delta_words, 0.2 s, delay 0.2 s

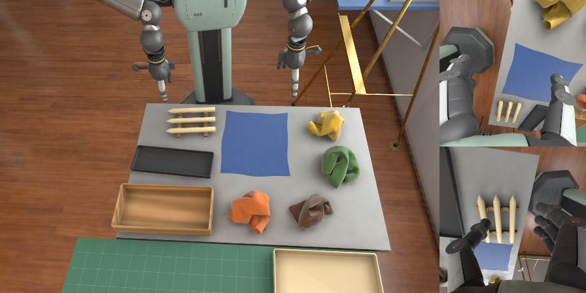R -248 927 869, -1 100 1, -12 -1 99, 75, tips 0 -47 145, 23 45 146, 0 45 146, -23 45 146. L 230 895 873, 0 100 -1, 13 -1 -99, 126, tips 0 76 145, 23 -74 147, 0 -74 147, -23 -74 147. Base. Camera 1870, -3 84 54, 100 4 0

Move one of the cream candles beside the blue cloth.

R right 0 tipaway 0 open 1t500500500i500500500m500500500r500500500 L right 0 B539589442
